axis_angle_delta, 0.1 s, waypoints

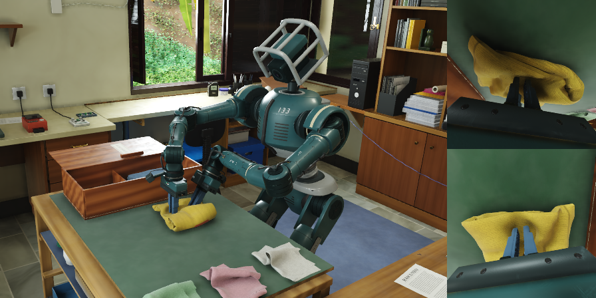R 543 -19 45, 2 0 -100, 0 -100 0, 10. L 462 -16 45, 55 0 -84, 0 100 0, 11. Base. Camera 1239 1235 764, -55 -77 -32, -82 58 3

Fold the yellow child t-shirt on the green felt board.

right position: 0.1 0.9 0.0; rotation: 0.66 -0.75 -0.05 0.2; gripper: 1.0
left position: -0.1 0.8 0.0
base: 0.0 0.0 0.0
